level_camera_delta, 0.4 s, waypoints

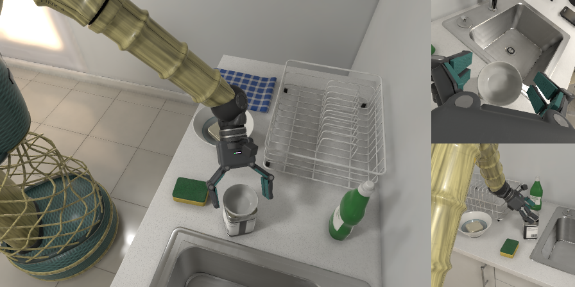R 57 642 341, 13 67 -73, -98 -1 -18, 112. Camera 782, -1 78 63, 100 1 0

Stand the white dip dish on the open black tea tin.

R494458534500500499500
